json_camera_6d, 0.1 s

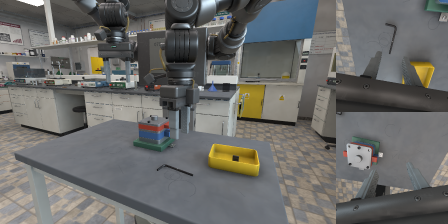R -179 -118 610, 0 97 23, -100 0 2, 60. L 31 50 442, 0 97 23, 57 -19 80, 42. Camera 267, 0 -97 -23
{"right": {"position": [-0.179, -0.118, 0.610], "rotation": [-0.017, 0.230, -0.973, -1.000, -0.001, 0.017], "gripper": 0.060}, "left": {"position": [0.031, 0.050, 0.442], "rotation": [-0.824, -0.125, 0.552, 0.566, -0.188, 0.803], "gripper": 0.042}}

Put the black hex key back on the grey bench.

{"right": {"position": [-0.179, -0.118, 0.610], "rotation": [-0.017, 0.230, -0.973, -1.000, -0.001, 0.017], "gripper": 0.060}, "left": {"position": [0.031, 0.047, 0.441], "rotation": [-0.824, -0.124, 0.553, 0.566, -0.189, 0.802], "gripper": 0.042}}
